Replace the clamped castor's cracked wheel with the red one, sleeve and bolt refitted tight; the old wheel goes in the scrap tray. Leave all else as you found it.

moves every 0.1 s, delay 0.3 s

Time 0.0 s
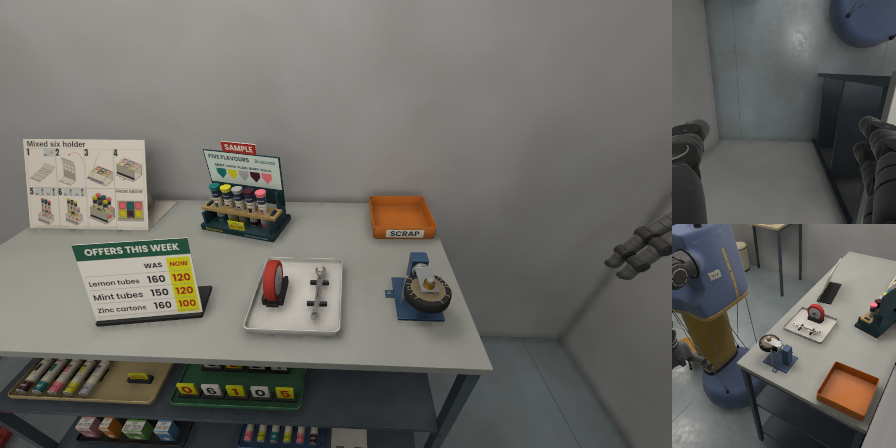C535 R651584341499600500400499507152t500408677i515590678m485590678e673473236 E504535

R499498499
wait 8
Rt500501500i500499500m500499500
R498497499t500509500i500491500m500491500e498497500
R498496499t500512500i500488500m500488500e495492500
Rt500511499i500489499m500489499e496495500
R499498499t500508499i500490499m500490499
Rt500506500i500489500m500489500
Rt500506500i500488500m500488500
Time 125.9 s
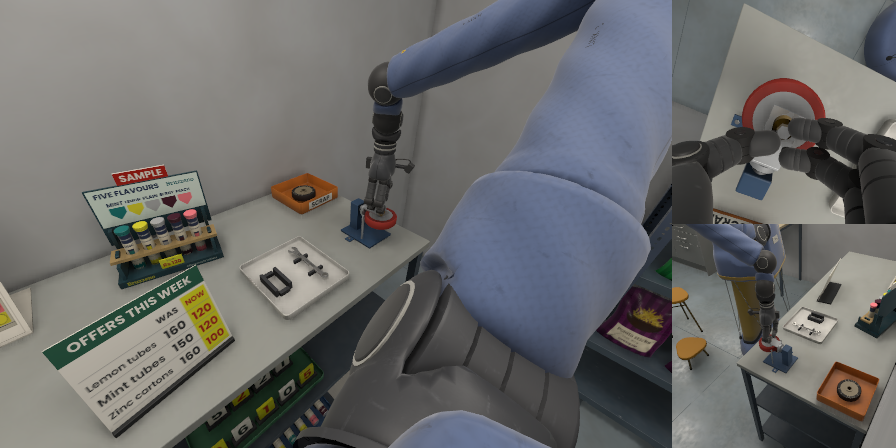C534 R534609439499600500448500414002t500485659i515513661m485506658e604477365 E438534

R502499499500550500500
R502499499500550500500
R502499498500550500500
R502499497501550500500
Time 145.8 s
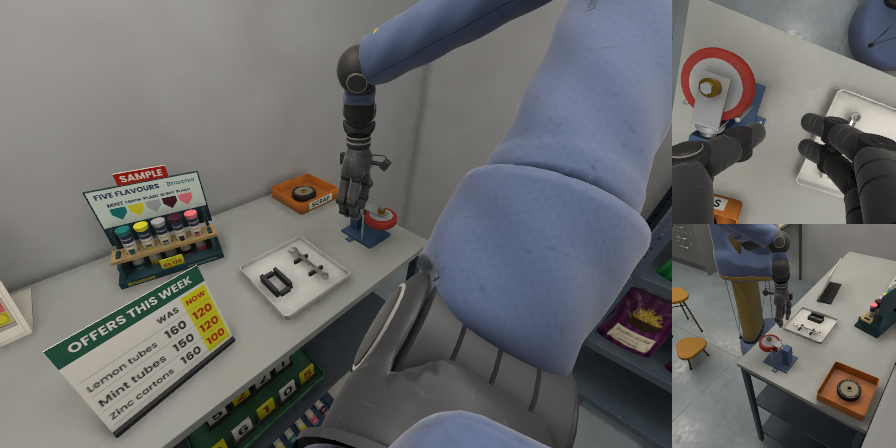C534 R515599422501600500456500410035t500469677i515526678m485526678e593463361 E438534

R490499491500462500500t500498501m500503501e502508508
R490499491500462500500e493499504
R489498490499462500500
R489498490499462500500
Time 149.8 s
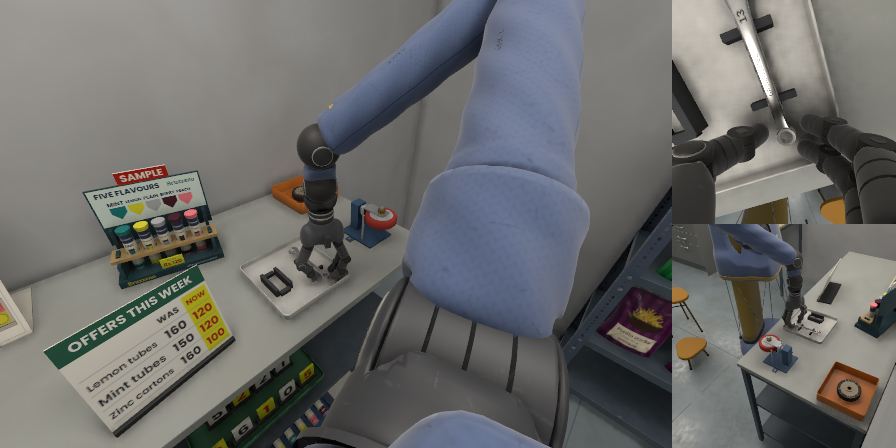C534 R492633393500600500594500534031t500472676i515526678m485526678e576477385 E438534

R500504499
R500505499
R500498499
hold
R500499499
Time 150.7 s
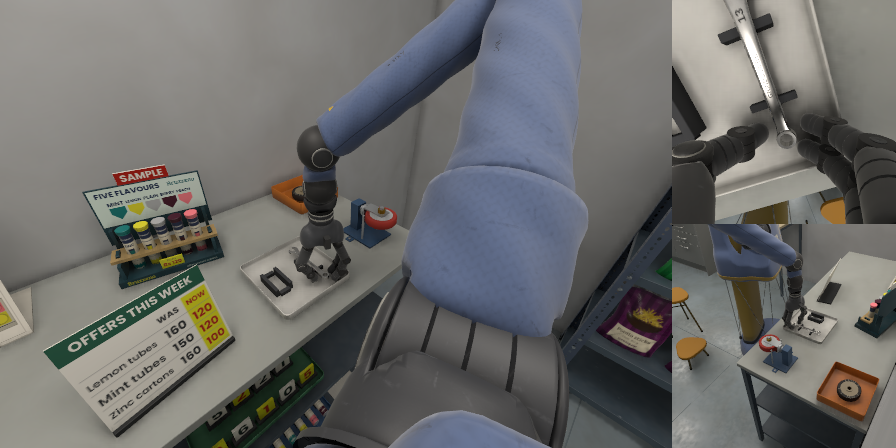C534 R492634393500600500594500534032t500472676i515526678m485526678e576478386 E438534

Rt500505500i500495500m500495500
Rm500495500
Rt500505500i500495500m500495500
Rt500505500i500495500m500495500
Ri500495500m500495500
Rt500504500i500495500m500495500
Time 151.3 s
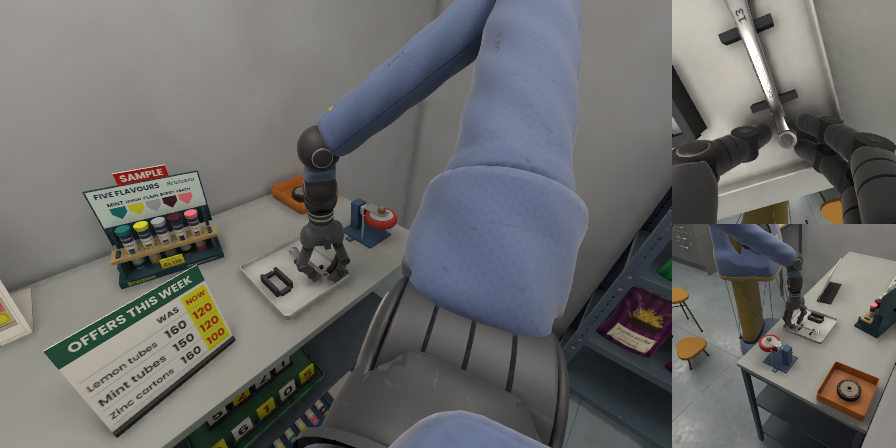C534 R492634393500600500594500534023t500476676i515522678m485522678e575478386 E438534

Rt500504500i500495500m500495500
Rt500499500i500495500m500499500
Rt500499500i500495500
Ri500495500m500500499
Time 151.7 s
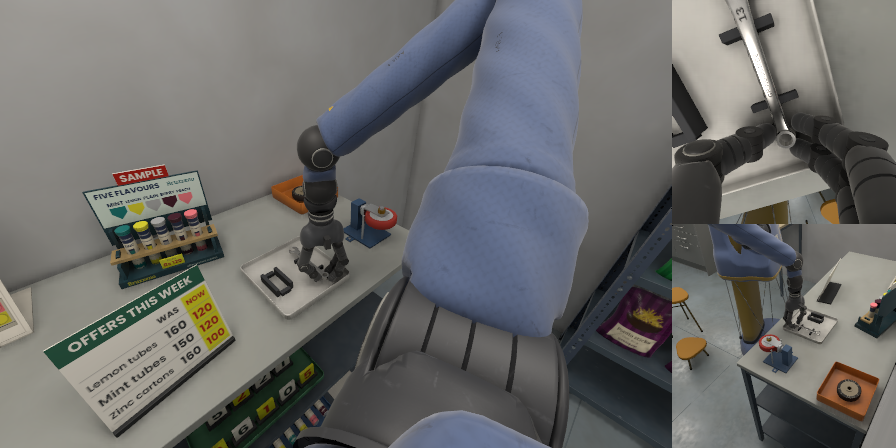C534 R492634393500600500594500534013t500481677i515516678m485517678e576478386 E438534

Rt500501500i500499500m500498500
Rt500508497i500495497m500493497
Rt500517493i500489495m500487495
Rt500522490i500484493m500482493
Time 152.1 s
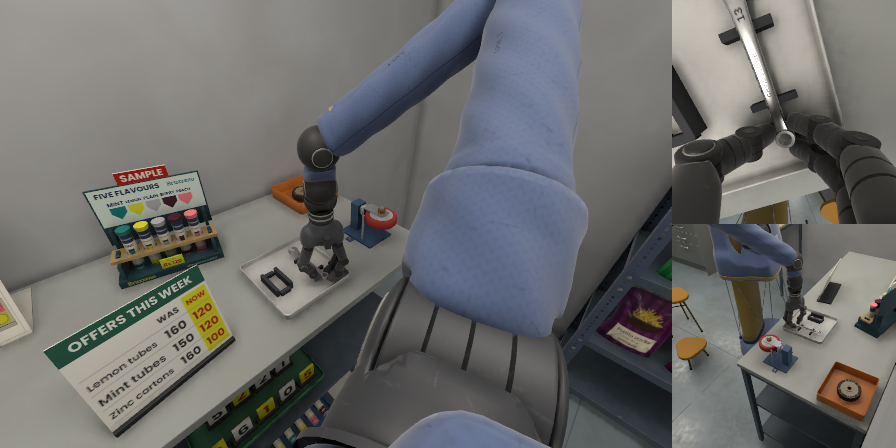C534 R492634393500600500594500534012t500480677i515512679m485517678e575478386 E438534

Ri500485493m500483493
Ri500485493
hold
hold
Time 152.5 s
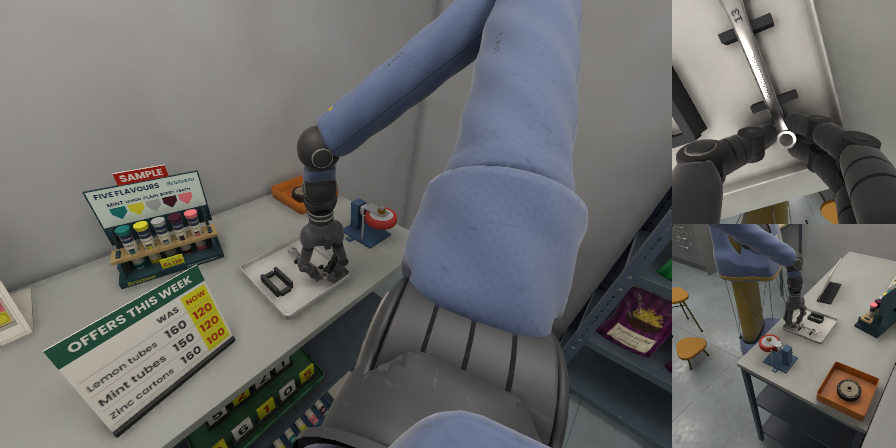C534 R492634393500600500594500534007t500483676i515511678m485515678e575478386 E438534

R501492498
R501485498
R501476499
R502468500501502500500
R505461501500505500500
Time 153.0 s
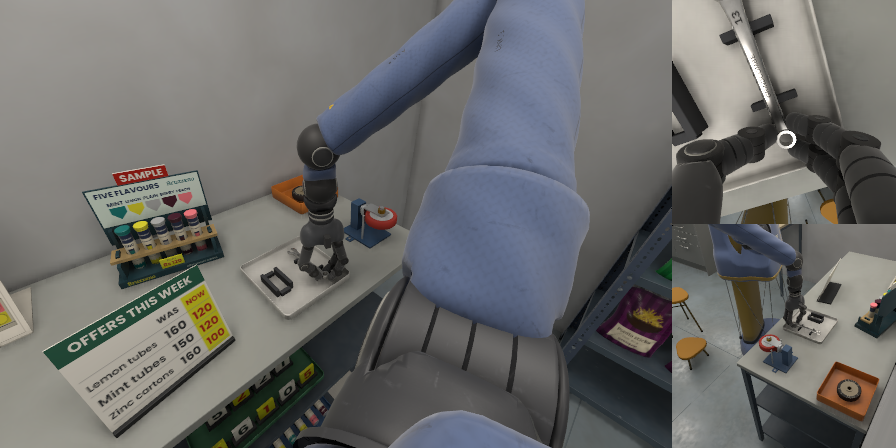C534 R493633393500600500594500534007t500483676i515511677m485515678e576477385 E438534

R509457503500507500500
R514455506500510500500e519475465
R517456508500513500500e521480465
R522462510500517500500e532499475
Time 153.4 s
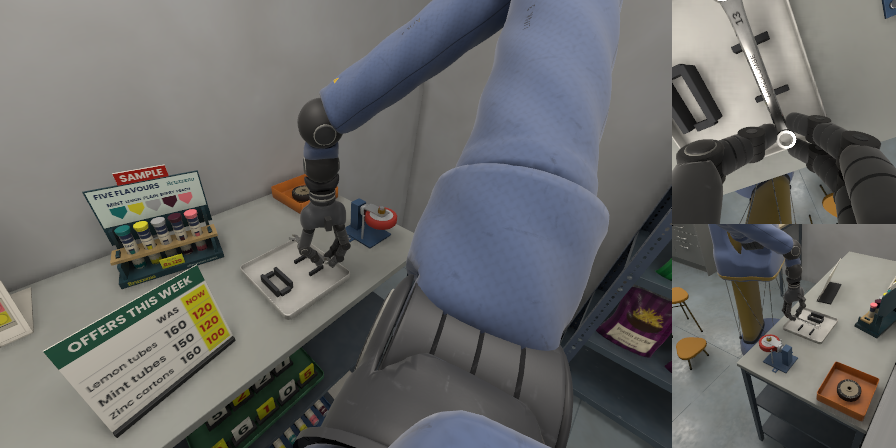C534 R494619394500600500596500529007t500483676i515511677m485515678e580469377 E438534

R526471513501521500500e535509482
R534483517501526499500
R539491519501531498500
R542497520502534498500
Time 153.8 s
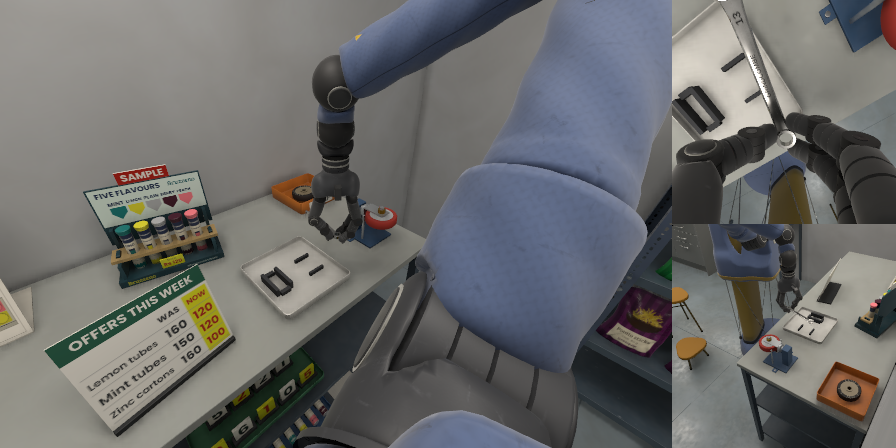C534 R502601398499600500600501508007t500483676i515510677m485515678e591461362 E438534

R543500521502534498500
R544501521502534498500
R541502520502532497500
R527506512501522498500
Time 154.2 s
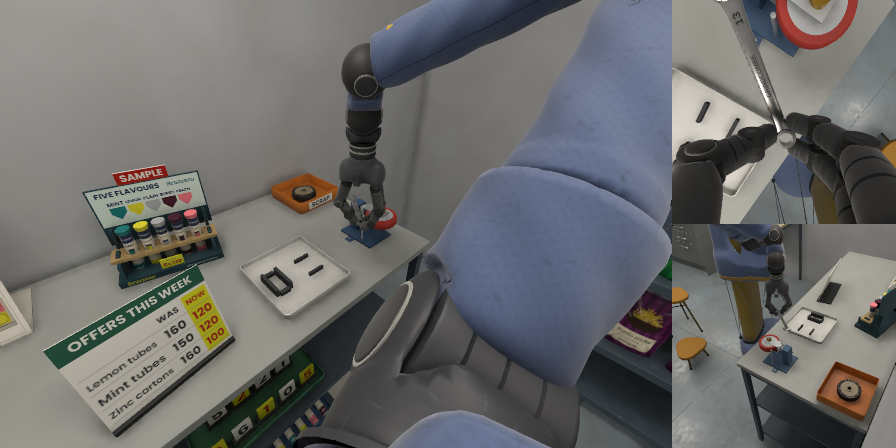C534 R519599407501600501592499462007t500483676i515511677m485515678e601463354 E438534

R512508505501510498500
R503506501
hold
hold
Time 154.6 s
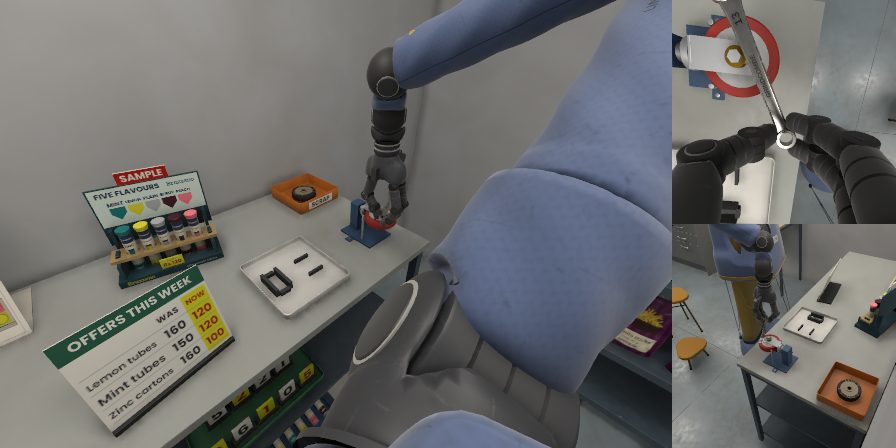C534 R533601414503600501571498430007t500483676i515511677m485515678e606464350 E438534

hold
R497499495
R493499490500501500500
R488500484501501500500
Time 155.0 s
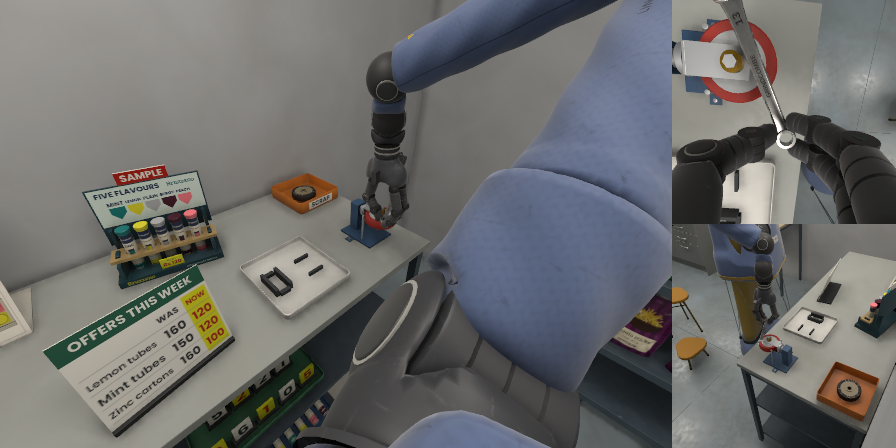C534 R534602415505600501570498429007t500483676i515510677m485515678e606465351 E438534

R484500479
R482500477501501500500e505513509
R483500478e511522514
R485502480e507519514
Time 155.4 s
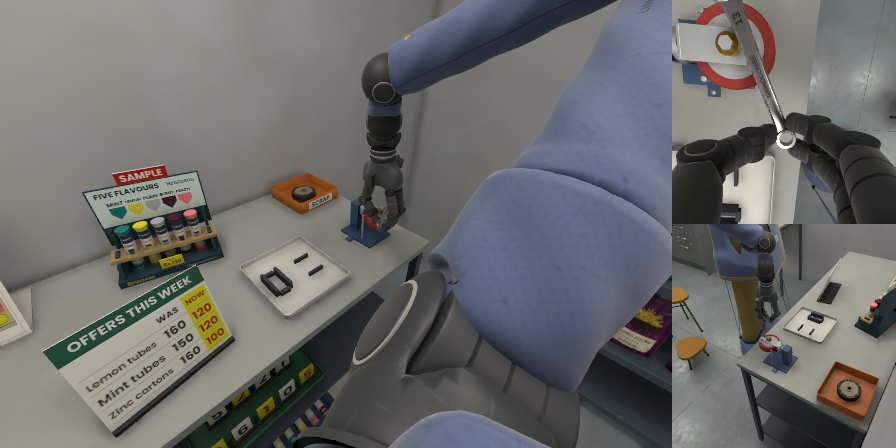C534 R530603410505600502570498428007t500483676i515511677m485515678e605465351 E438534

R487503483
R491505489
R496506494
R499505498
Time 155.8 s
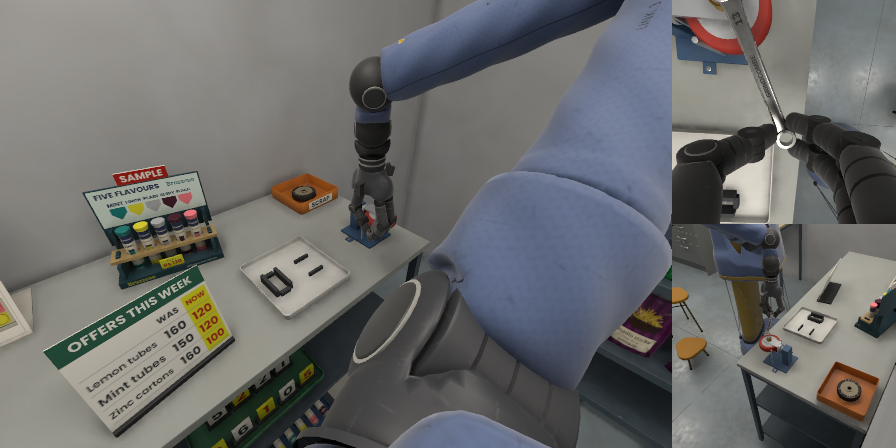C534 R523604401505600503569498428007t500483676i515511677m485515678e608471355 E438534

R500503499
R501501499
hold
hold
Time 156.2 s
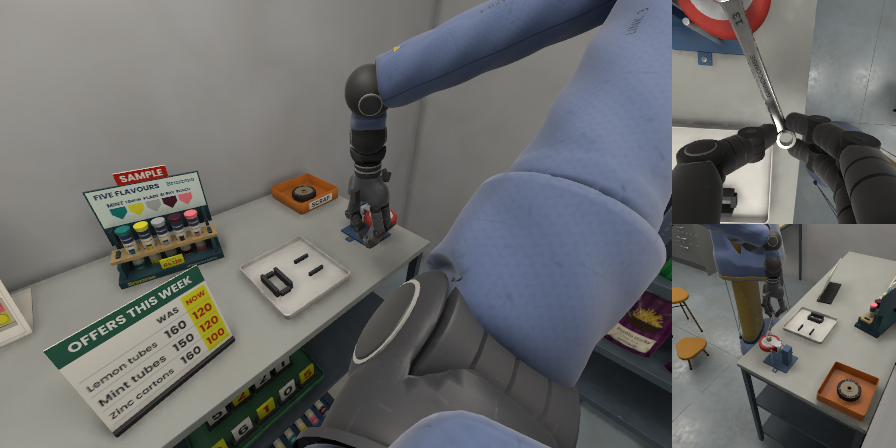C534 R521607399505600502569498428007t500483676i515510677m485515678e607472358 E438534

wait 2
R500499501
R500499503
R500498504
R501498504
